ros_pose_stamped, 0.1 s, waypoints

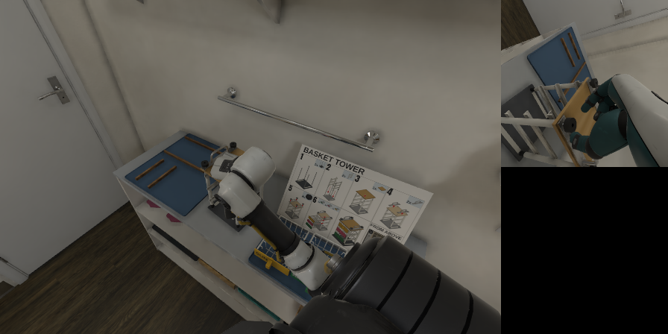R 437 -345 284, 21 -46 -86, 93 36 4, 20, tips 15 23 124, 15 71 125, 7 44 74, -10 39 65, -21 39 59. Base. Head -43 43. Camera 51 -61 786, 53 -50 -68, -68 -73 0
pose: {position: {x: 0.4373, y: -0.3450, z: 0.2838}, orientation: {x: 0.549, y: 0.793, z: -0.133, w: 0.228}}
gripper: {position: 0.0197}
thumb: {thumb_x: 0.0149, thumb_y: 0.0228, thumb_z: 0.1239}
index: {index_x: 0.0152, index_y: 0.0711, index_z: 0.1249}
middle: {middle_x: 0.0067, middle_y: 0.0439, middle_z: 0.0737}
ring: {ring_x: -0.0099, ring_y: 0.0393, ring_z: 0.0653}
little: {little_x: -0.0213, little_y: 0.0388, little_z: 0.0593}
base: {forward: 0.0000, left: 0.0000, turn_left: 0.000}
head: {pan: -0.751, tilt: 0.750}

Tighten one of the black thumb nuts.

pose: {position: {x: 0.4370, y: -0.3450, z: 0.2844}, orientation: {x: 0.549, y: 0.794, z: -0.133, w: 0.223}}
thumb: {thumb_x: 0.0146, thumb_y: 0.0229, thumb_z: 0.1239}
index: {index_x: 0.0152, index_y: 0.0706, index_z: 0.1249}
middle: {middle_x: 0.0067, middle_y: 0.0439, middle_z: 0.0731}
ring: {ring_x: -0.0099, ring_y: 0.0393, ring_z: 0.0656}
little: {little_x: -0.0206, little_y: 0.0390, little_z: 0.0594}
base: {forward: -0.0002, left: -0.0002, turn_left: 0.000}
head: {pan: -0.749, tilt: 0.748}
